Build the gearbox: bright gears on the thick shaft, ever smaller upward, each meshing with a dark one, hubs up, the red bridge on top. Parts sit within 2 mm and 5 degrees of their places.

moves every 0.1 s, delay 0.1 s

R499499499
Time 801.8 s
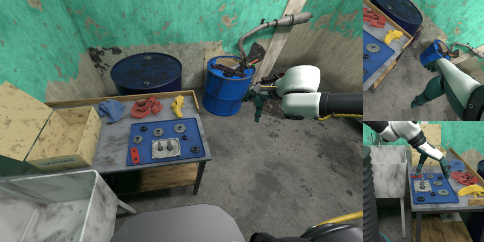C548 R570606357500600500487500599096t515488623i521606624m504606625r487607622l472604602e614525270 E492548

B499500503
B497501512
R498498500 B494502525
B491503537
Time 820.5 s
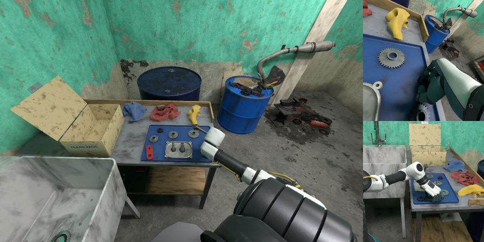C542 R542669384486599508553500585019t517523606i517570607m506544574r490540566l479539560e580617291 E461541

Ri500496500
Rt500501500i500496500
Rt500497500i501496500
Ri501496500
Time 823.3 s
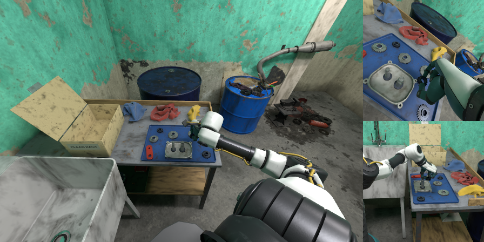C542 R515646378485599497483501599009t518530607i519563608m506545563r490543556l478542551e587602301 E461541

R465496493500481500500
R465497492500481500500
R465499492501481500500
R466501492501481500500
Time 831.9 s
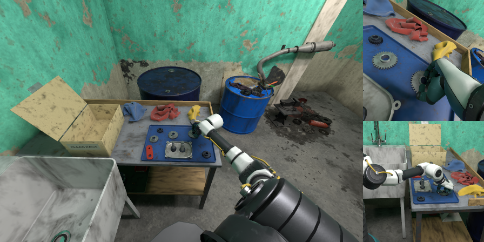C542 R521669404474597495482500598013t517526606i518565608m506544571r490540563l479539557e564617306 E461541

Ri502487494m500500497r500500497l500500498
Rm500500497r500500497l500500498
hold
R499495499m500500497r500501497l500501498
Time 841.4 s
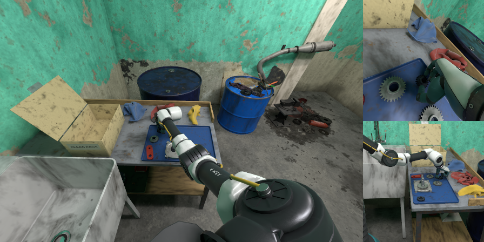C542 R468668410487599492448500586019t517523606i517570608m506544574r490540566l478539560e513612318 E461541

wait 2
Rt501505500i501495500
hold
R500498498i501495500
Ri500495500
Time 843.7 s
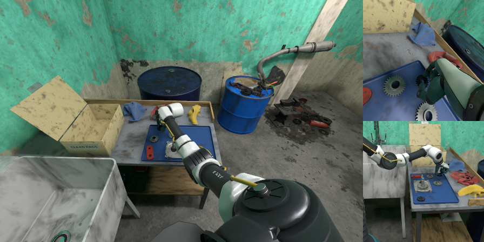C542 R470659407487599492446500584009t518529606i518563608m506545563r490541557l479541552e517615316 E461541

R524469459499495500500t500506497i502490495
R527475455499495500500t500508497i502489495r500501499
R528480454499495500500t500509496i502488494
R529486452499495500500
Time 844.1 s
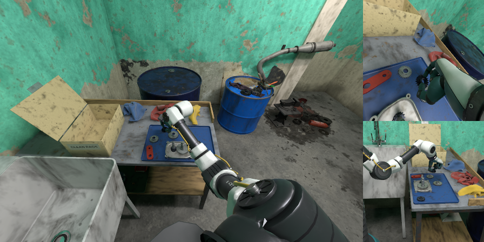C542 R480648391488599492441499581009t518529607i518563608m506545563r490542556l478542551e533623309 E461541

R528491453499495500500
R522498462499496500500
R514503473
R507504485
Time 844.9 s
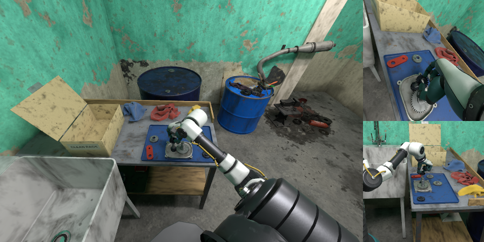C542 R491648373488599490436500577009t518529607i518563609m506545563r490543556l478542551e561623300 E461541

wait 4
R499499500
hold
hold
hold
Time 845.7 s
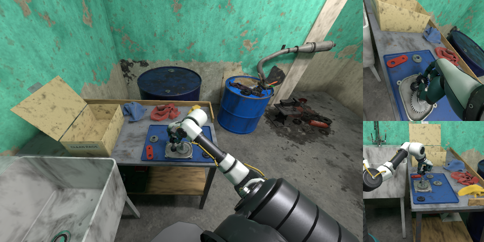C542 R491648373488599490436501577009t518529607i518563609m506545563r490543556l478542551e561623300 E461541

hold
R499498499
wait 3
R499499499501498500500
R499501499501496500500
R500506499500496500500
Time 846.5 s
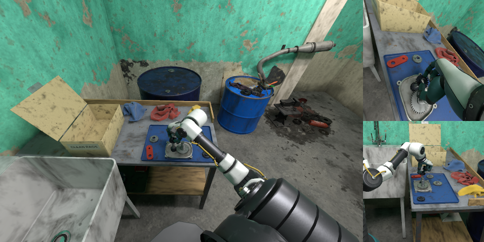C542 R490648373488599490435500576009t518529607i518563609m506545563r490543556l478542551e560623300 E461541

R500509499
R499511498
R499511498
R499509499
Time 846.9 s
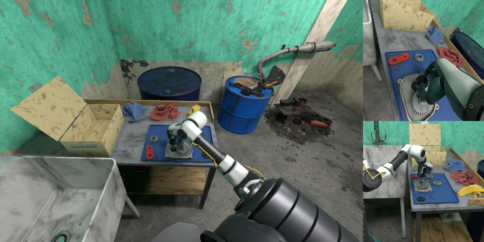C542 R490652373489599489433500574009t518529607i518563609m506545563r490543556l478542551e560624299 E461541

R500506499
hold
hold
hold
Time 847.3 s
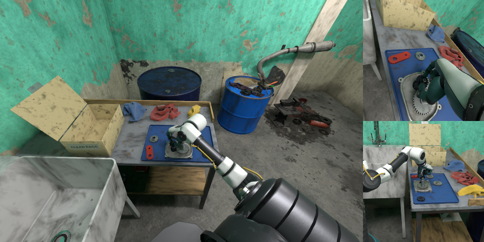C542 R491655373489599489433500574009t518529607i518563608m506545563r490543556l478542551e559625298 E461541

hold
R499504499
R499509499
R500512499
R500511500
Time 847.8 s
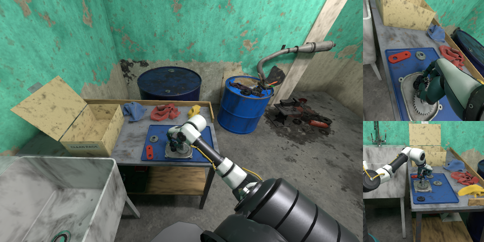C542 R490657373489599489433500574009t518529607i518563608m506545563r490543556l478542551e559626297 E461541

R499508500
R499506500
hold
hold
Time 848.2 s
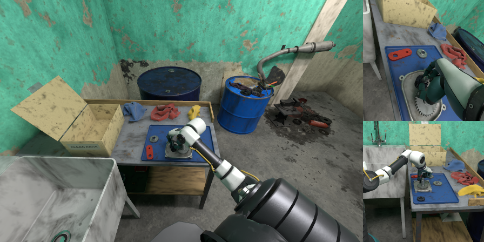C542 R490660373489599489433500574009t518529607i518563608m506545563r490543556l478542551e558627296 E461541

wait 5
Rt500505498i501495498
Rt500499500i500501500
Rt500497500i500502500
Rt499495501i499505500
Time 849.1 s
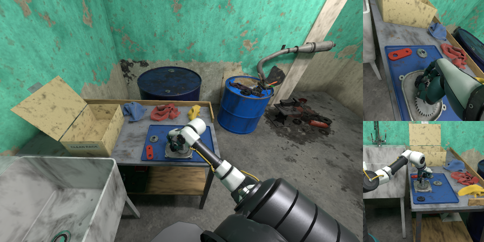C542 R490661373489599489433500574010t518529607i518563609m506545563r490543556l478542551e558627296 E461541

Rt499494500i499507499m500499503r500499502l500499502
Ri499505499m500499507r500499504l500499503
Rt499499499m500498507r500497505l501497504
Rm500500506r500499506l501499505
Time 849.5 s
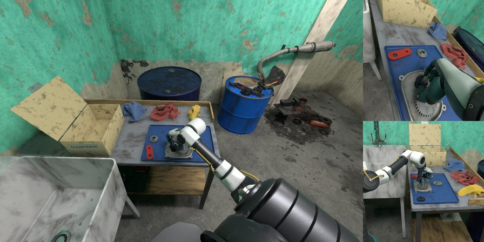C542 R490661373489599489433500574019t517523607i517570608m506544566r490542558l478541552e558627296 E461541

R500491498m500500505
R500479499t500499500i500501500r500500504l500500503
R500469502500503501500t500497500i500503500
R499466506499508501500r500500502l500500502
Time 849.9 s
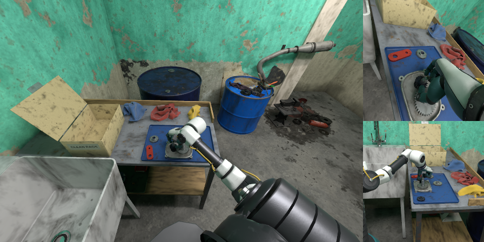C542 R491658373489599489433500574018t517523606i517570608m506543573r490540564l479540557e559626297 E461541

R498474515498513502500
R497487526498516502500m500500501r500500501l500500501
R497502534498517503500
R497513537499519503500t500501500i500499500
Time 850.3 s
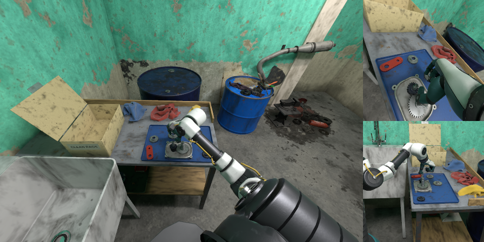C542 R490648379485598490445500583022t517521606i517573608m506543574r490540566l478539559e556624302 E461541

R498520537499519503500t500502500i500498500
R498524535499519503500t500505499i500495499m500500498r500500498l501500499
R498525531500518503500i500496499r500500499
R498524525500515502500t500501500i500500499m500500499
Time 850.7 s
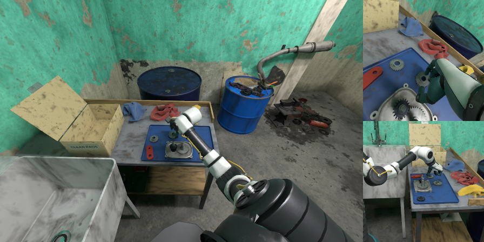C542 R489655394478597492467501595020t517522606i517571607m506543574r490540566l478539559e544625305 E461541

R499517516501510501500t500497500i500504500m500500501r500500501l500500501
R500508507501505501500t500496501i499504501
hold
hold
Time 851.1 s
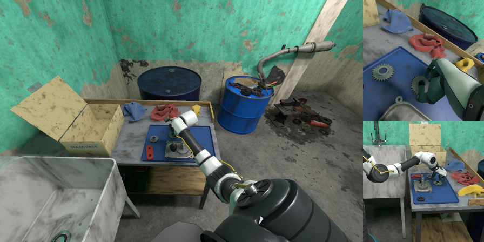C542 R488663402474597495482500598020t517522606i517572607m506543574r490540566l479539559e537625306 E461541

hold
hold
hold
R500504498500500499500
R500509497
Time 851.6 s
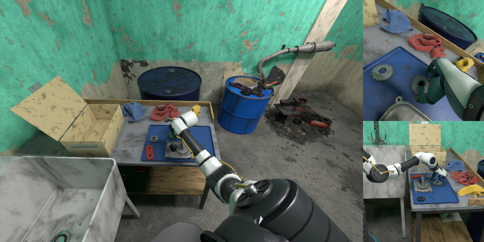C542 R489663402474597495482500598022t517521607i517573608m506543574r490540566l479539559e537625306 E461541

R500512497
R500510498
R500507499
R500504499
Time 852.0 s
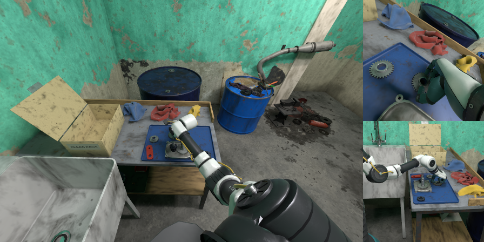C542 R489668401475597495482500598022t517521607i517573608m506543574r490540566l479539559e537626305 E461541

R500501499
hold
hold
Rt500505500i500495500
hold
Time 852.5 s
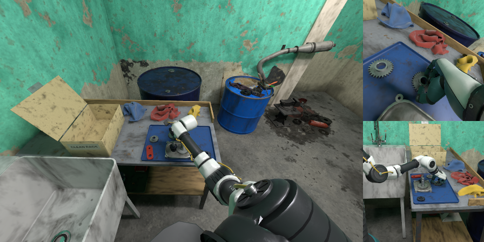C542 R489669402475597495482500598022t517521606i517573608m506543574r490540566l479539559e536626305 E461541

hold
Ri500495500
Rt500498500i501495500
Rt500497500i501495500
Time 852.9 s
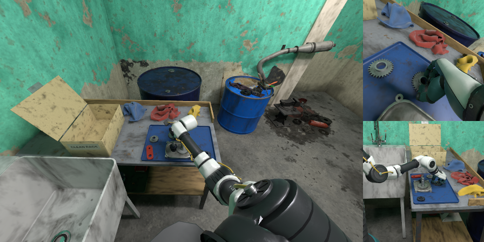C542 R489669402475597495482500598015t517525606i517567608m506543574r490540566l479539559e536626305 E461541

Rt500499500i500499500
Rt500504499i501496498m500500499r500500499l500500499
Rt500509498i501493496m500500497r500500497l500500497
Rt501511497i502490495l501500497
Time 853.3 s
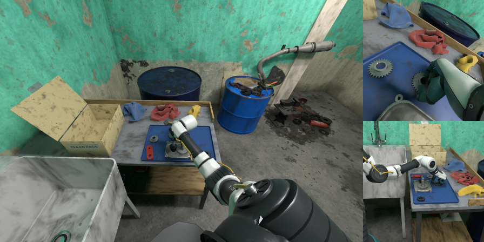C542 R489669401475597495482500598014t517525606i518564608m506543573r490540565l479539559e536626305 E461541

R499499498t500509497m500500497r500500497
Rt501510497i502488495m500500497r500500497l501501498
Rm500500497l501500498
Rm500500497r500500497l500500498
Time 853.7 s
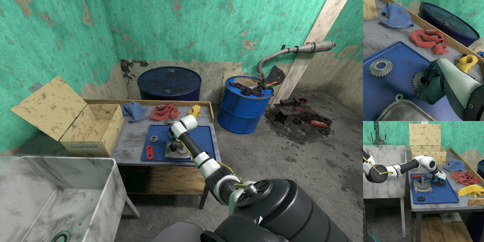C542 R489669401475597495482500598012t518527606i518565608m506543569r490540562l479540556e536626305 E461541

Rm500500497r500500497l500500498
R499500499
R499493498m500500497r500501498l500501498
R500481498
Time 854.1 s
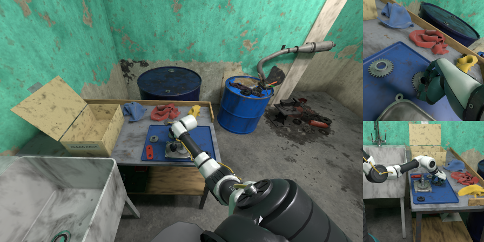C542 R489669401475597495482500598012t517527607i518565608m507543566r491540559l479540553e536626305 E461541

R503465493t500508496i502489494m500501498r499501498l500501498
R507451484500501500500t500509496i502488494m500501498
R514450472500501500500t500510495r499501499l500501499
R519455462500501500500m500501499r500502499
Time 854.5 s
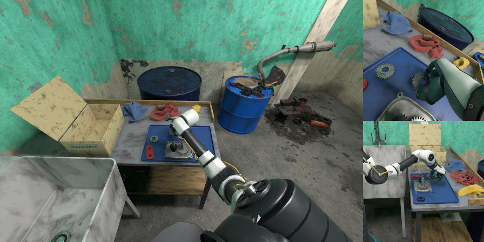C542 R491656397475597495483500599013t518527607i518565608m507544563r490541557l478541551e541626304 E461541

R523469454
R524481449500501500500
R521494453
R515504464
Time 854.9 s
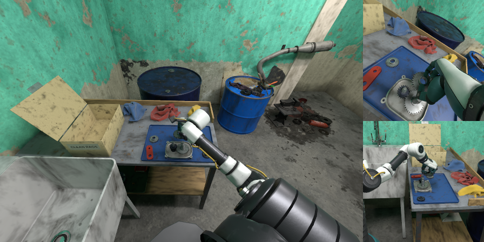C542 R499645380475597497485499599013t518527607i517565608m506545563r490543556l478542551e562623299 E461541

R509507478
R503504490
hold
hold
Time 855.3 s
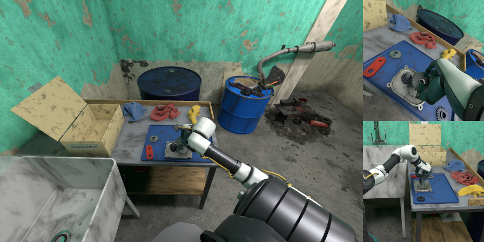C542 R503648372475597496485500599013t518527607i517565608m506545563r490543556l478542551e575619294 E461541

hold
hold
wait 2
R500500500499505500500
R500502501499510500500
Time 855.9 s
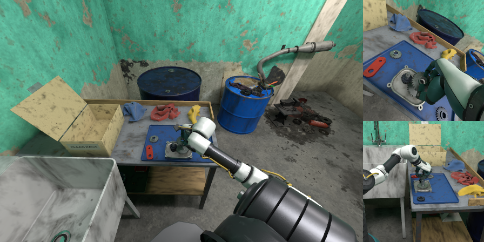C542 R503648372475597496484500599013t518527607i517565608m506545563r490543556l478542551e575619294 E461541

R499506500
R499509499
R500511499
R500511499
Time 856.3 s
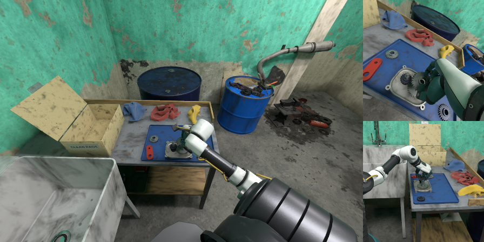C542 R503650373474597497493501600013t518527607i517565608m506545563r490543556l478542551e570623291 E461541

R499508499
R499506499500501500500
hold
hold
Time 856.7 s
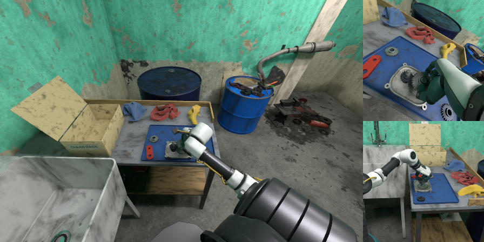C542 R503655373474597497494501600013t518527607i517565608m506545563r490543556l478542551e569625289 E461541

hold
hold
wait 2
Rt498510495
hold
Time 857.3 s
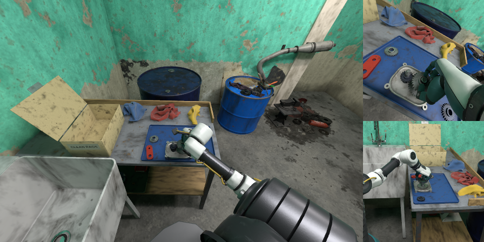C542 R503655373474597498494501600013t518527607i517565608m506545563r490543556l478542551e568625289 E461541

hold
R500503499
R500509499
R500512499
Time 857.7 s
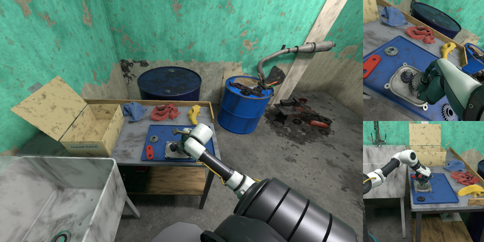C542 R503656373474597498494501600013t517527607i517565609m506545563r490543556l478542551e568626289 E461541

R500512499
R500508500
R500505500
R500502500
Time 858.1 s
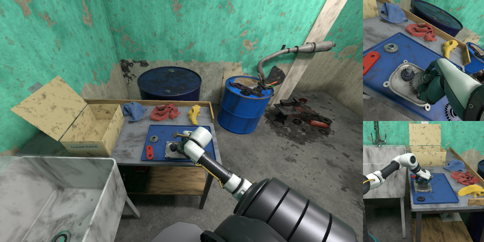C542 R503660373474597497494501600013t516527607i518565609m506545563r490543556l478542551e567627287 E461541

hold
hold
Rt500507497i501491496
Rt500503499i500497499
Rt500499500i500501500
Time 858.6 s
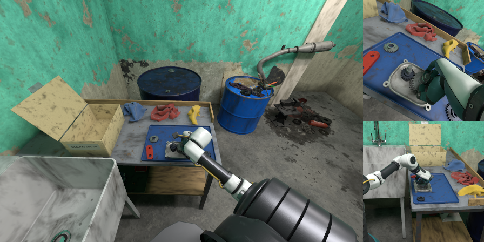C542 R503661373474597498494501600013t517527607i517565609m506545563r490543556l478542551e566628286 E461541

Rt499497500i500503500
Rt499494501i500505500
Rt499493499i499508499m500499505r500500503l500499501
R499499499t500494500i499508499m500499506r500499504l501498505
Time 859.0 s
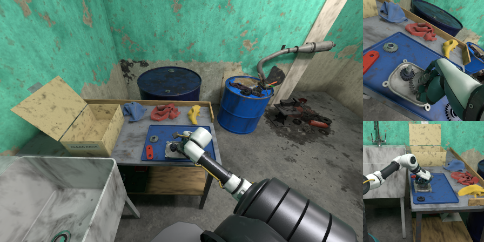C542 R503661373474597498494501600018t516523607i517568608m506545563r490543556l478542551e566628286 E461541

Rt500495499i499506499m500500506r500498507l500499504
R499497499t500499500i499502500m500500506r500499504l500499503
R499486499t500501500i500498500m500499506r500499506l500499505
R500474499500501500500t500507499i501493498m500499502r500500502l501499503
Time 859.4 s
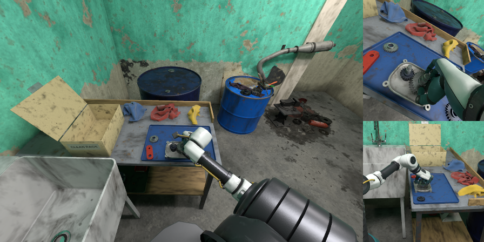C542 R503661373474597497494501600026t516518606i516575608m506544571r490541562l478540555e566628286 E461541

R504467498500507499500t501511498i502489497m500500497r500500498l501500499
R510469497500513498500t500501500i500499500m500500501r500500501l501500501
R519479494500517497500t500502499i500498500m500500501r500499500l500501500
R528491492500519497500t500495501i499503502m500500503r500500503l500500503
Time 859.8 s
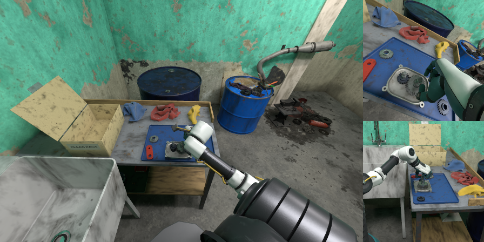C542 R506649372476597501506501600016t517525606i517568606m507543572r490541564l479539557e569624290 E461541

R533502491500520497500t500499500i499502501m500500502r500500502
R533509492499520497500t500497501i499504501
R533514492499520497500
R531516492499520497500t500500501i500501500
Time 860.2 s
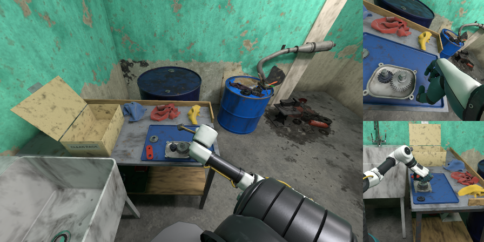C542 R519651370480598506533501595020t516522606i517571607m506543574r490540566l479539560e577620288 E461541

R530518492499520497500t500501500i500499500
R528519493498520498500
R525520494499517498500
R521519495499514498500
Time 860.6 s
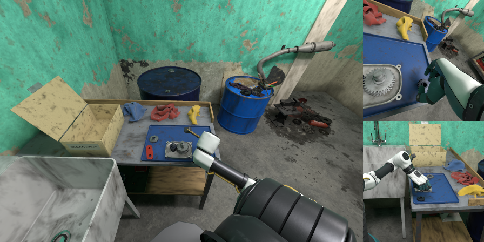C542 R532658367485598509557501582019t516523606i517571607m506543575r490540566l479539560e580620284 E461541

R512512496499509499500
hold
hold
hold
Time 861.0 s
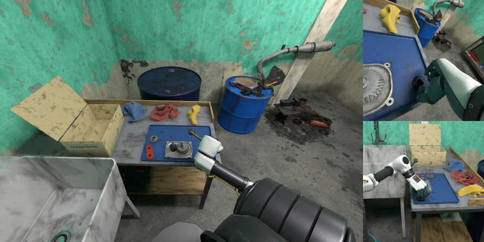C542 R536663366487599510565501576019t516523606i517571607m506543575r490540566l479539560e580621282 E461541

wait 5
R498499500
hold
hold
R499499500
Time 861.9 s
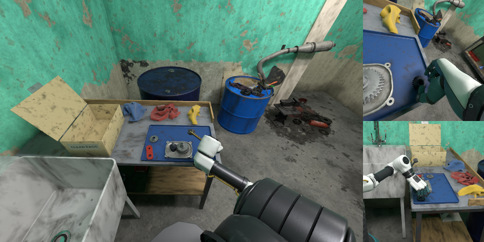C542 R536663366487599510565501576019t516523606i517571607m506543575r490540566l479539560e580621281 E461541

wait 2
R499507500500500499500
R499514500
R499516500
R499510500
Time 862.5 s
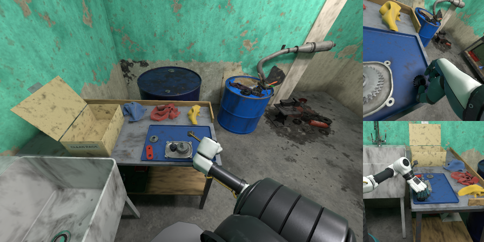C542 R536667366488599510565501576019t516523606i517571607m506543575r490540566l479539560e577623280 E461541

R500505500
hold
hold
Rt501504500i501495500
hold
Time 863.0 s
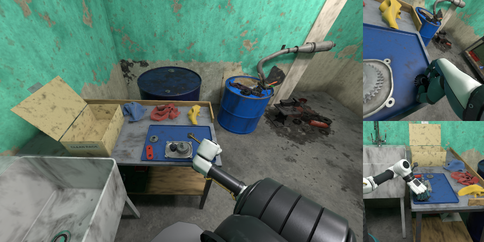C542 R536669366488599510565501576019t516523606i517571607m506543575r490540566l479539560e576624279 E461541

Rt501504500
Rt500503500i500495500
hold
Rt499497500i500495500
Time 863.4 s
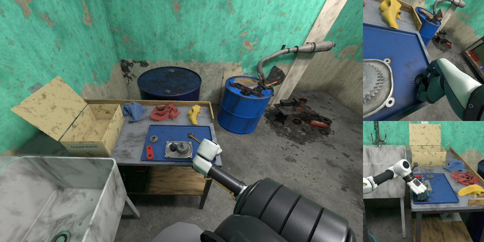C542 R536669366488599510565501576013t517527606i518565607m506543575r490540566l479539560e576624279 E461541

Rt500498500i500500501
Rt500503499i500497499m500500499r500500499l500500499
Rt501509497i501493496m500500497r500500497l500500497
Rt501512496i502491495l501500497
Ri502491495m500500497r500500497
